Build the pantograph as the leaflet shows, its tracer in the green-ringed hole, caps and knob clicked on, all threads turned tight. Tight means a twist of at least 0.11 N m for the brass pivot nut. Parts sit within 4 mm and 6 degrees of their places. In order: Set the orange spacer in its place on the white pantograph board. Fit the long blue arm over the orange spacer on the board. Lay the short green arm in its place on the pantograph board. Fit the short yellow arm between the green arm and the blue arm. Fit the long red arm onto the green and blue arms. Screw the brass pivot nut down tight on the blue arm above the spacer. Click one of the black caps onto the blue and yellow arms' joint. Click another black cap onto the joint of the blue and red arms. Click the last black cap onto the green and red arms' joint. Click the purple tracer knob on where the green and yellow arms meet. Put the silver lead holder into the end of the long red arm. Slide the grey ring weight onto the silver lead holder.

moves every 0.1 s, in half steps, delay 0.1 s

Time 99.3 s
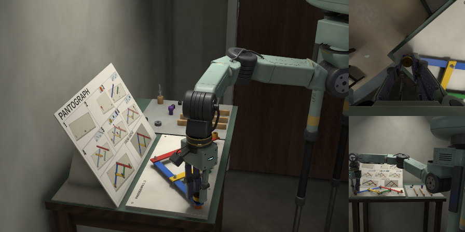C525 R513661483500600500447500585024e547603567

R499500503502614499500
R499498503502614499500
R501498502502612499500
R501498502502614499500
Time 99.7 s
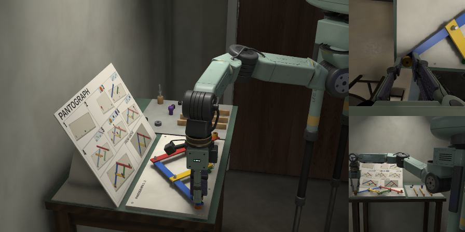C525 R513661483500600499524501597024e547600567

R501498502502612499500
R501498502502614499500
R500498500502604499500
R500498500502568499500
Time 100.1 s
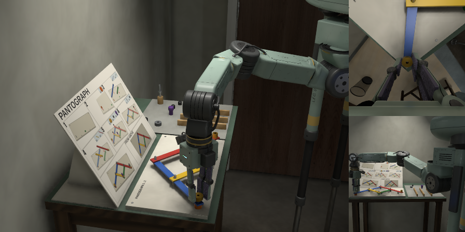C525 R513661483499600499591501540024e548597567

hold
hold
hold
R500498500501500497512
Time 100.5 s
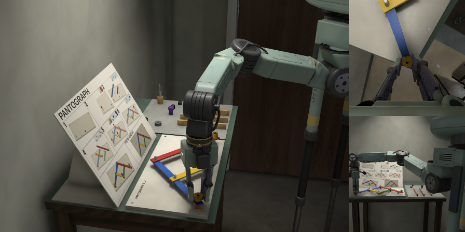C525 R513661483499600500598501521024e549597567

hold
hold
R500502500500500500500
R500502500500476500500
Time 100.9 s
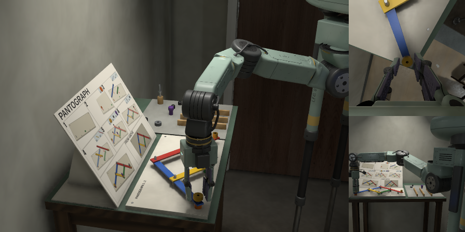C525 R513660483500600500598500521036e549597566

R501500502500434500500
R500500500498400501500
R500500500498388501500
R500502500500388500500
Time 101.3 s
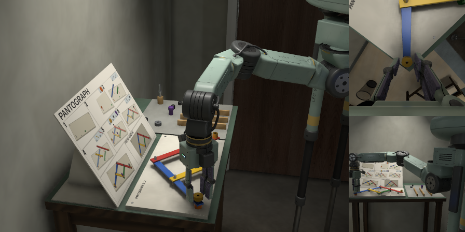C525 R513660483500600500582500558036e548598566

R500502500500386500500
R502500499500388500500
R500500500498388501500
R500500500498388501500
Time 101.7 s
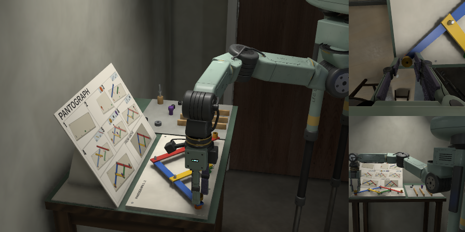C525 R513661483500600500505500600036e547601567

R500500500500386500500
R500500500500390500500
R502500499500386500500
R500500500500386500500
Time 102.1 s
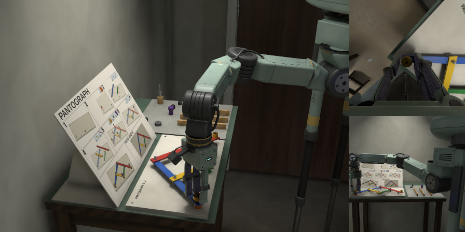C525 R513661483500600500439500580036e547603567

R500500500498386501500
R500500500498390501500
R500500500500390500500
R500500500500388500500
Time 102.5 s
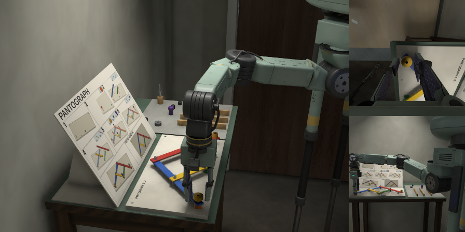C525 R513661483500600500401500511036e546604567

R500500500500386500500
R500500500500388500500
R500500500500388500500
R500500500500386500500
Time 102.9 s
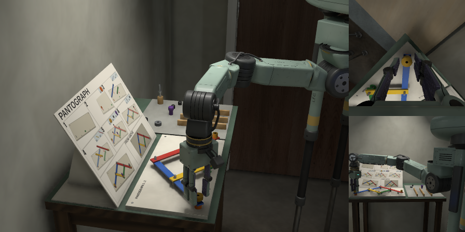C525 R513661483500600500423500436036e546606567

R500500500500386500500
R500500500500390500500
R500502500500388500500
R500500500500388500500
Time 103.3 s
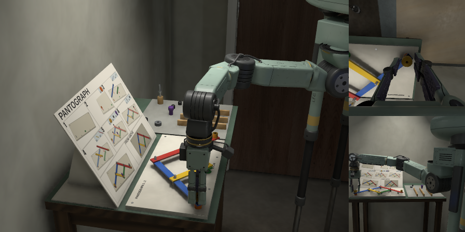C525 R513661483500600500493500400036e546607567

R500500500499388498500
R500500500499412498500
R500500500500456500500
R500500500
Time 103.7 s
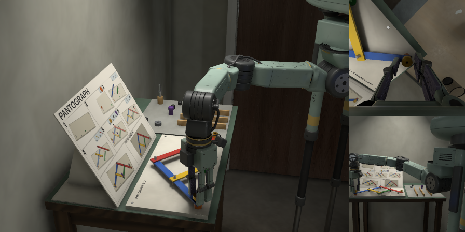C525 R513661483500600500563500422036e546608567

hold
R500500500500500500500
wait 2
R500500500500500500464
hold
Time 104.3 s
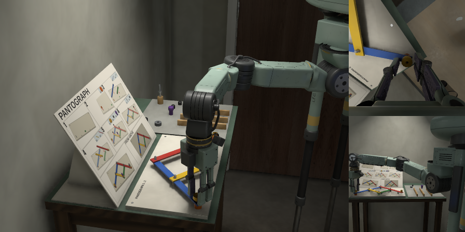C525 R513661483500600500567500426036e546608567

hold
hold
hold
hold
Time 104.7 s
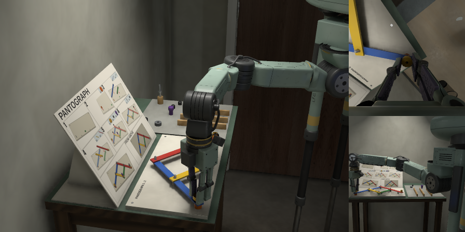C525 R513661483500600500567500426025e546608567

hold
hold
R500500500500524500500
R500500500500568500500
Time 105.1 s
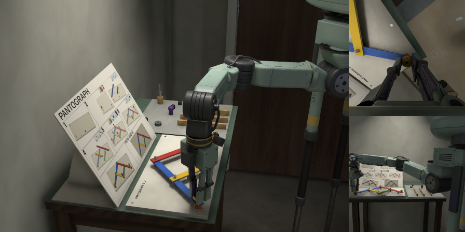C525 R513661483500600500567500426024e546608567

R500500500500600500500
R500500500500610500500
R500500500500614500500
R500500500500612500500
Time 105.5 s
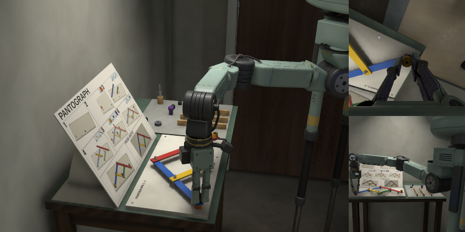C525 R513661483500600500513500401024e546607567

R500500500502612499500
R500500500502612499500
R500500500502612499500
R500500500502614499500
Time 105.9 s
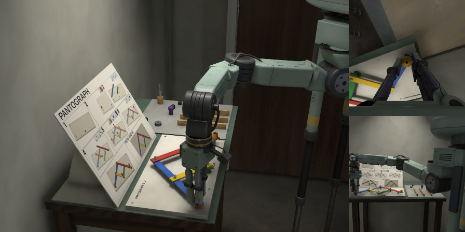C525 R513661483500600500438500421024e546606567

R500500500502614499500
R500500500502612499500
R500500500502614499500
R500500500502610499500
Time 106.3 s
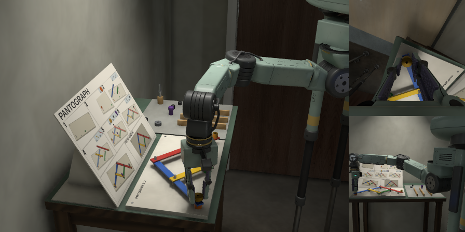C525 R513661483500600500400500492024e546605567

R500500500502614499500
R500500500502614499500
R500500500500614500500
R500500500500614500500
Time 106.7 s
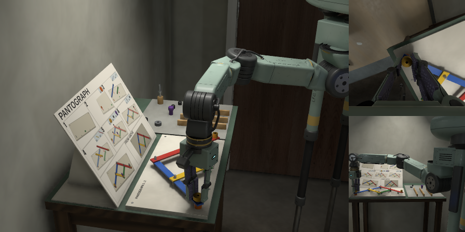C525 R513661483500600500424500565024e547603567

R500500500500614500500
R500500500502610499500
R500500500502612499500
R500500500500614500500
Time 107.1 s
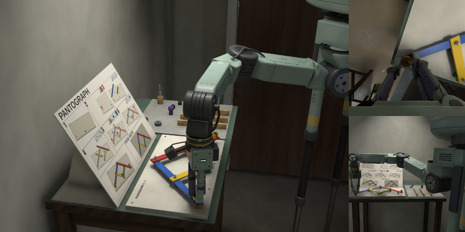C525 R513661483500600500495500600024e547601567

R500500500500614500500
R500500500502612499500
R500500500502612499500
R500500500500610500500
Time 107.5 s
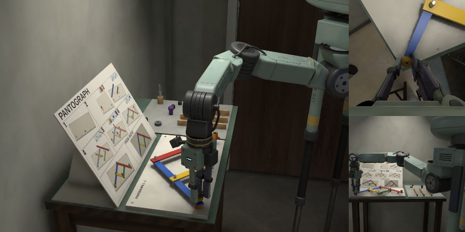C525 R513661483500600500569500572024e548598567

R500500500500590500500
R500500500502548499500
hold
hold
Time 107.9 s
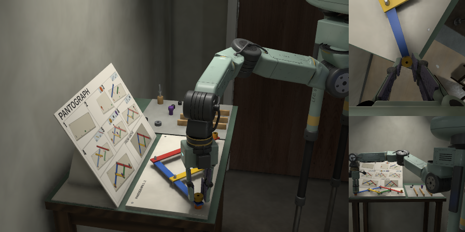C525 R513661483500600500598500520024e549596566

hold
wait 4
R502500499500500500512
hold
hold
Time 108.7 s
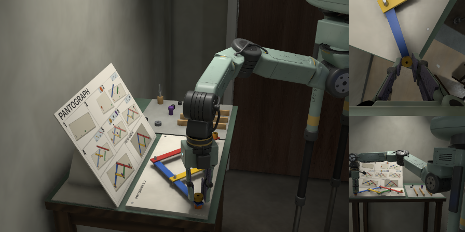C525 R513661483499600500598501520025e549596566

hold
hold
hold
R500500500500476500500
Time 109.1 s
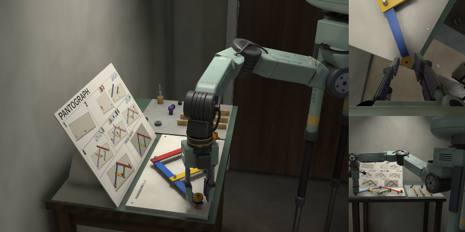C525 R513661483500600500598500520036e549596566

R500500500500432500500
R498500501499400498500
R498500501500390500500
R500500500498388501500
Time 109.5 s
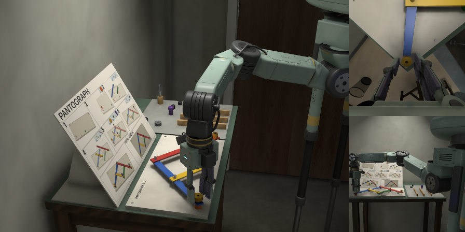C525 R513661483500600500569500572036e548598566

R503500501498388501500
R501500502500386500500
R500500500500388500500
R499500498500388500500
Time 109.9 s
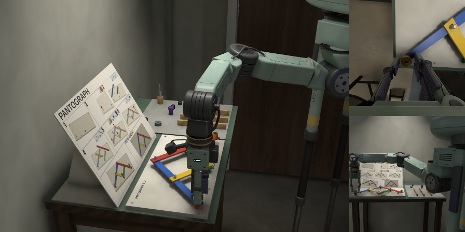C525 R513661483500600500495500600036e547601567

R500500500500388500500
R500500500500388500500
R500500500498388501500
R502502499498390501500
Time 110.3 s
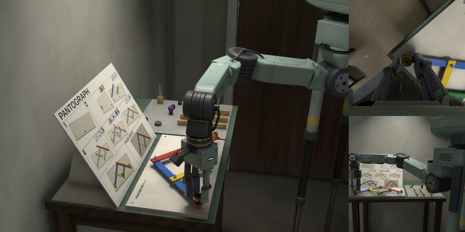C525 R513661483500600500432500573036e547602567

R500502500500386500500
R500500500500386500500
R500500500500386500500
R500500500500386500500
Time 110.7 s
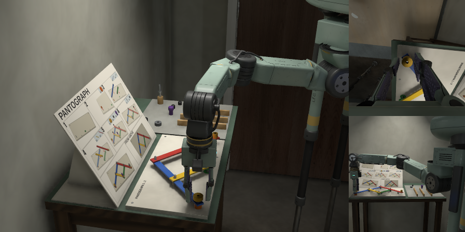C525 R513661483500600500400500502036e547604567

R500500500500386500500
R500500500500390500500
R500500500500386500500
R500500500500388500500
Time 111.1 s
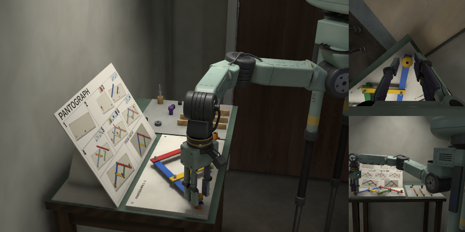C525 R513661483500600500429500429036e546606567

R500500500499386498500
R500500500499386498500
R500500500498386501500
R500500500498388501500
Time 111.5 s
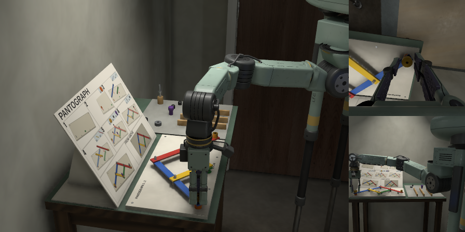C525 R513661483500600500513500401036e546608567

R500500500500388500500
R500500500500412500500
R500500500500456500500
R500500500
